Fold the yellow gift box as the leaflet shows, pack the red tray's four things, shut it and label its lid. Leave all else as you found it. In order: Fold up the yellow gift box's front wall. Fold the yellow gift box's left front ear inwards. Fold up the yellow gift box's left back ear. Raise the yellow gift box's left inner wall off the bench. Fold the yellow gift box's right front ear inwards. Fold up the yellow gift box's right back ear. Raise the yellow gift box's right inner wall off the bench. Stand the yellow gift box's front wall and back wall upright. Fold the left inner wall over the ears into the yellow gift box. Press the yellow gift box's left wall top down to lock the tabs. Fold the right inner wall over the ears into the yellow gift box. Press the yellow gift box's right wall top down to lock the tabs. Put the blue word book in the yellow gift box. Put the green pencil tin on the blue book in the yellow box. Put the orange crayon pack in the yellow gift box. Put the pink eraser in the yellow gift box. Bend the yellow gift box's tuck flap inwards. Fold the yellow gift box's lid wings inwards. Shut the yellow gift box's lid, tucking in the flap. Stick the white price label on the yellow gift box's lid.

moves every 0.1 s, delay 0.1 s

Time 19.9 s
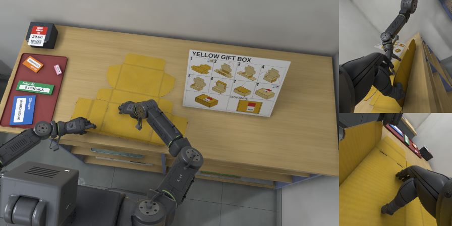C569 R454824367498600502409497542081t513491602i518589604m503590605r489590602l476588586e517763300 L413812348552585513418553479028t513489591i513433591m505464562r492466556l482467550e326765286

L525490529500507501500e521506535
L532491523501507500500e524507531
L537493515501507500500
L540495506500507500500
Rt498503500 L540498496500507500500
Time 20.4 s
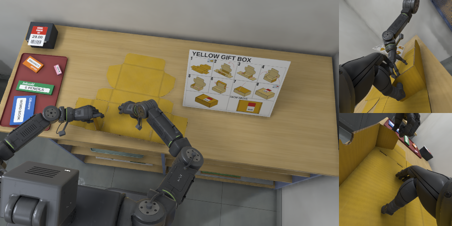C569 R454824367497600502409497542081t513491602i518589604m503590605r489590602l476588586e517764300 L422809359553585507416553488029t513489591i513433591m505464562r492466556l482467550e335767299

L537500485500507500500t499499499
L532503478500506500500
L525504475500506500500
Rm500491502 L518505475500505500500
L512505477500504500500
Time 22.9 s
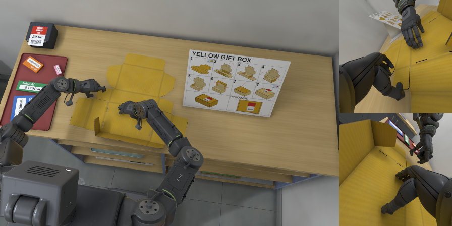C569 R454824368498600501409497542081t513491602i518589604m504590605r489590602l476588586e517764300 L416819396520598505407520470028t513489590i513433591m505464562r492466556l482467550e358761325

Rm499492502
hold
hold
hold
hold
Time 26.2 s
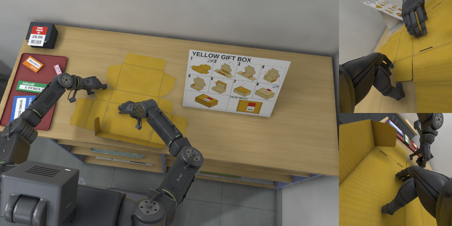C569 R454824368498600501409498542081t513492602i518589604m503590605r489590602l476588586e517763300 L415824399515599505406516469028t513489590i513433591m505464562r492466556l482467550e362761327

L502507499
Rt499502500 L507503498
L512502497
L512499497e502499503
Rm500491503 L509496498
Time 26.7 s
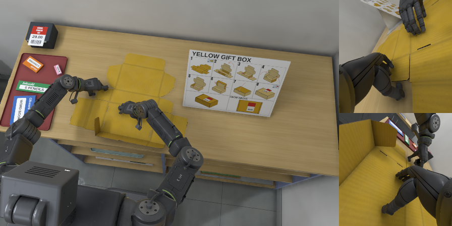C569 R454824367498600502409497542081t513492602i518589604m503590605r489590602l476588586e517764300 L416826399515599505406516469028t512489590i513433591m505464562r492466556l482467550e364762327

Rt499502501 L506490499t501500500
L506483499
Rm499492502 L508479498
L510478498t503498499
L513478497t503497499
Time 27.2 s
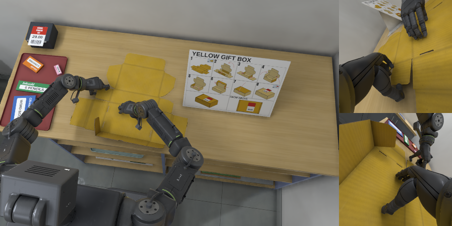C569 R454823368497600502409497542081t512491603i518589604m503588606r489590602l476588586e517764299 L418821399515599505406516469030t511491591i513433591m505464562r492466556l482467550e361760327

Rm500494501 L514480497
L512486497
Rm500495501 L508494498t504497499
Rt500503500m500496501 L502503499
L497510500
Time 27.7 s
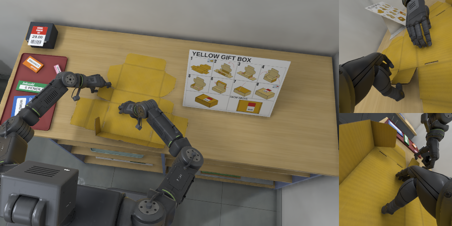C569 R454823368497600502409497542081t512491603i518589604m503587605r489590602l476588586e517764299 L421815398515599505406516469029t512489591i513433591m505464562r492466556l482467550e359758328

Rm500497502 L495516500
L494517500
Rm500497502 L492512501
Rt501502501 L490506502t504499500
Rm500498502 L488510502
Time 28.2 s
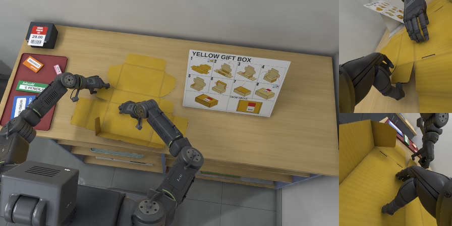C569 R454823368497600502409497542081t513492602i518589604m503588606r489590602l476588586e517764299 L418820399515599505406516470027t513488590i513433591m505464562r492466556l482467550e361760327

Rm500498501 L488517502t501501500
L496518500t498501500
Rm500498501 L504513499t497501500
L515506497
Rm500499501 L521500496t499501500
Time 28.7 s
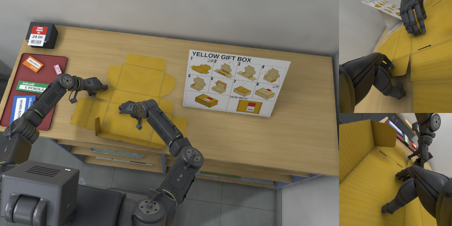C569 R454823368498600502409497542081t513492603i518589604m504588606r489590602l476588586e517763300 L416825399515599505406516469028t514488590i513433591m505464562r492466556l482467550e364761327

L524489495500500499500
Rm500500501 L524477494501500497500e493496501
L525470494502500494500e488496500
R501507498m499500501 L528468493503500491500
L533473492503500489500
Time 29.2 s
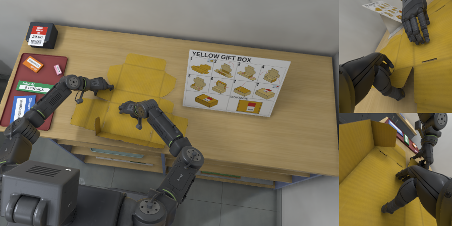C569 R454823368498600502409497542081t513492603i518589604m504588606r489590602l476588586e517763300 L424820398517598506407518469029t513489591i513433591m505464562r492466556l482467550e362761327

Rt501501500 L537480491503500488500
Rm500501500 L540492491503500488500
L540503491504500489500
L536513492
Rm500501501 L531521493t500499500
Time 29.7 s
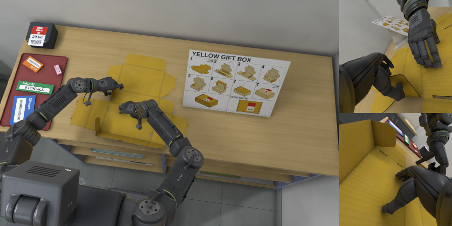C569 R454823368498600502409497542081t513492603i518589604m503589605r489590602l476588586e517764300 L439813394532594510411534471029t513490591i513433591m505464563r492466556l482467550e364764325

L523523495
Rm499502501 L516522496
L509515498
L503507499
Rt502501500 L496493501t501500500
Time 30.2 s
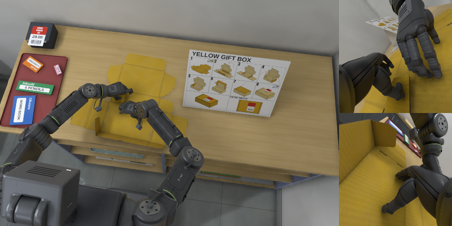C569 R454823368498600502409497542081t513493603i518589604m503589605r489590602l476588586e517764300 L449822392535593512412537471028t512489591i513433591m505464562r492466556l482467550e374768324

L488482502
L481475504
L475476505
L470480506e475490502
L467486506
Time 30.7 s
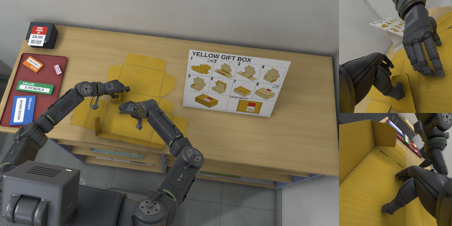C569 R454823368498600502409497542081t513493603i518589604m503589605r489590602l476588586e517764300 L443815394535593512412537471028t513489591i513433591m505464562r492466556l482467550e366765324

L465492505500501499500
L462495502500502499500
Rm499502500 L456493495499505500500
L450490487499508502500
L444493480499510505500
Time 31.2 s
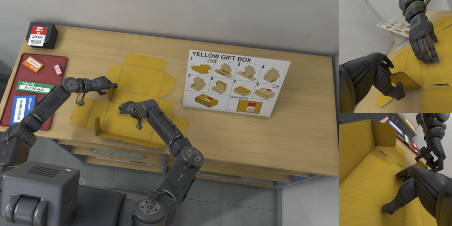C569 R454823368498600502409497542081t513493603i518589604m503589605r489590602l476588586e517763300 L430811395536593511411538473028t513489591i513433591m505464562r492466556l482467550e358764323

L440499475498511507500
L439507472498512510500
L441513470497512511500e466487486
L446520468497511511500
L451525467498510511500
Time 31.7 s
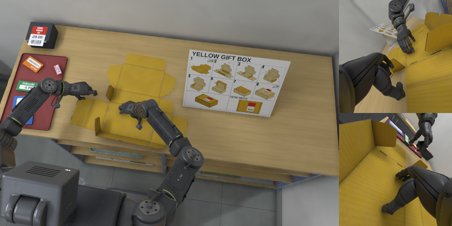C569 R454824368498600501409498542081t513493603i518589604m503589605r489590602l476588586e517763300 L404812384526596504404527487028t513489591i513433591m505464562r492466556l482467550e340759315

Rm499503501 L461525470498508509500
L470521476499506507500
L483513485499504504500
L491507493
hold
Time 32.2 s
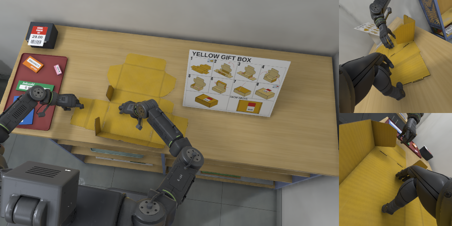C569 R454823368498600502409497542081t513493603i518589604m503589605r489590602l476588586e517763300 L390820374517599501402517496028t513489591i513433591m505464562r492466556l482467550e334758311

hold
Rt503500500 L501500500
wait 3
Rm499504500
L500501500
L502506500
L503511500
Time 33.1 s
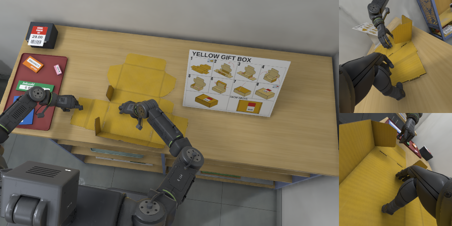C569 R454823368498600502409497542081t513493602i518589604m503589605r489590602l476588586e517764300 L389821374516599501401516496028t513489591i513433591m505464562r492466556l482467550e334758310

L503516500
L502517500
L501512500500500501500
L502507500
Rm499505500 L506502499
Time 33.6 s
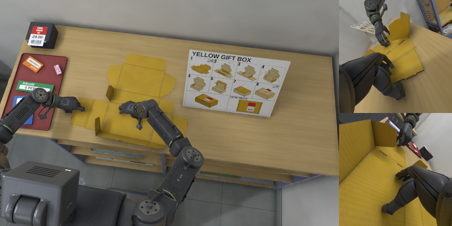C569 R454823368498600502409497542081t513493602i518589604m503589605r489590602l476588586e517764300 L390826374516599501401516496028t513489591i513433591m505464562r492466556l482467550e337761311

L511502498t499500500
L511499497
L508496498
L505490499
Rm499505499 L505485499t501499499
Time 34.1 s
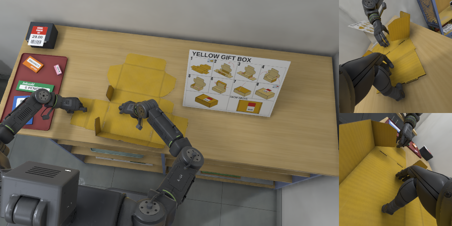C569 R454823368498600502409497542081t513493602i518589604m503589605r489590602l476588586e517764300 L393826373515599501401515496029t512490591i513433591m505464562r492466556l482467550e337761311

L506481499
Rm499502500 L508480498t501498499
L511480498
Rm500500501 L513480497
L515482497t502496498e496493503
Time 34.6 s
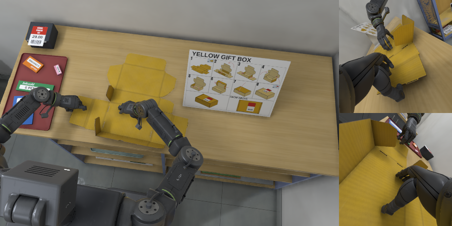C569 R454824368498600501409498542081t513492602i518589604m503593604r489590602l476588586e517763300 L394819373515599501401515497031t512491591i513433591m505464562r492466556l482467550e335758311

Rm500499501 L516483496
Rm500498501 L518485496t502495498
L518488495
Rm500497501 L515493496
Lt501497499
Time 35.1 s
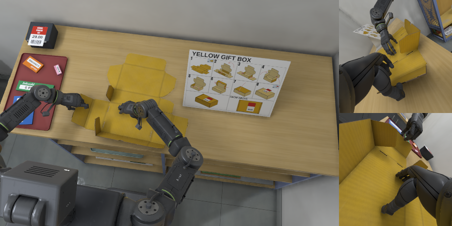C569 R454824368498600501409498542081t513491602i518589604m503593605r489590602l476588586e517764300 L399812372515599501401515496028t513489590i513433591m505464562r492466556l482467550e333755312

Rm501496502 L501505499
Rm501495502 L494511501
L490516501
Rm501494502 L489519501t501500500
L491521501
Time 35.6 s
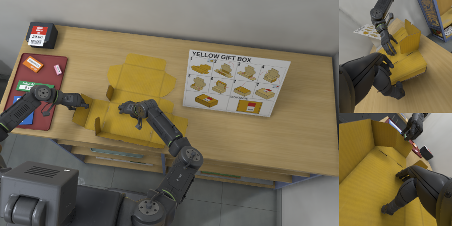C569 R454824368498600502409498542081t513492602i518589604m503593605r489590602l476588586e517764300 L398813372515599501401515496026t514487590i513433591m505464562r492466556l482467550e333756312

Rm501493502 L492520501t501500500
L491513501
Rm501493502 L490507501
Rm501492502 L488512502
L488521502t500501500
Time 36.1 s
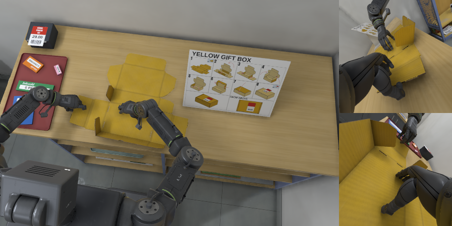C569 R454824368498600502409498542081t514491602i518589604m504592605r489590602l476588586e517764300 L393819373515599500401515497027t514488590i513433591m505464562r492466556l482467550e334758311

Rm500490501 L495522500t499501500
L504516499
Rm500490502 L514507497
Rm500489502 L520500495500500500500
L520490495500500498500
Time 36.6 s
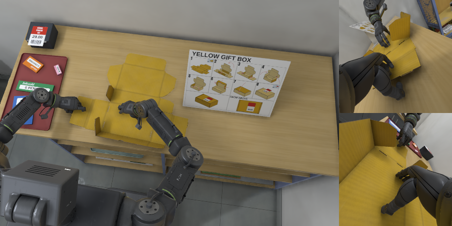C569 R454824368498600501409498542081t513491602i518589604m503592604r489590602l476588586e517764300 L393826374516599500401516497028t513488590i513433591m505464562r492466556l482467550e337761311

L516479496500500496500
Rm501488502 L513471497500500495500e492491500
L512467497500500493500
Rm501487502 L515464496501500492500
L519462495501500490500t500501500
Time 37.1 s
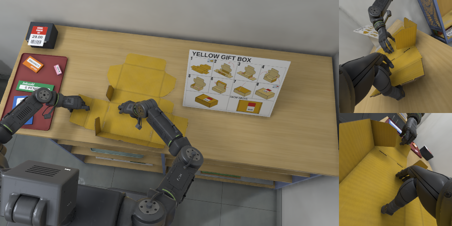C569 R454824368498600501409498542081t513491602i518589604m503592604r489590602l476588586e517763300 L398818372520598501402520496028t513489590i513433591m505464562r492466556l482467550e335759311

L525460494501500489500
Rm500486503 L529462493500500489500
L533463493500500489500
L536467492500500489500
Rm501486502 L538473491500500490500
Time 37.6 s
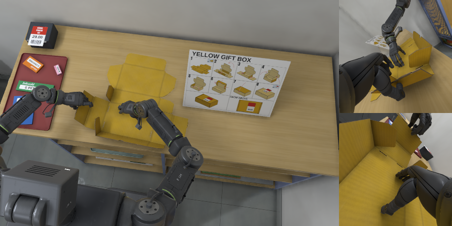C569 R454824368498600502409497542081t513491602i518589604m503591605r489590602l476588586e517764300 L410801370535594501407535497029t513490591i513433591m505464562r492466556l482467550e333758310

L539480491500500491500t500499500e509506505
L537485492500500492500
L532489493500500494500
Rm501486502 L522493495
L510497497
